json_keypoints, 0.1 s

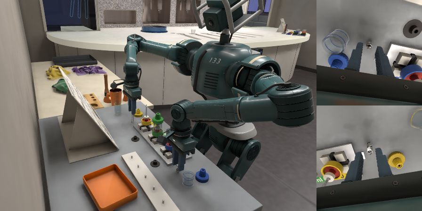R 366 -210 71, 0 0 -100, 2 -100 0, 26. L 362 205 37, 0 0 -100, 0 -100 0, 26. Base. Camera 741 735 548, -44 -80 -41, -88 47 3
{"right": {"points": [365.6, -209.8, 191.4, 365.6, -187.3, 71.3, 366.4, -233.3, 71.5]}, "left": {"points": [362.0, 204.6, 157.2, 361.8, 181.6, 37.2, 361.6, 227.6, 37.2]}, "base": [0.0, 0.0, 0.000]}

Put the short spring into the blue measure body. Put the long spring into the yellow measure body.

{"right": {"points": [365.1, -209.9, 169.7, 364.8, -187.6, 49.5, 365.7, -233.6, 49.8]}, "left": {"points": [360.9, 204.2, 142.6, 360.6, 181.2, 22.6, 360.4, 227.2, 22.7]}, "base": [-0.2, -0.1, 0.000]}
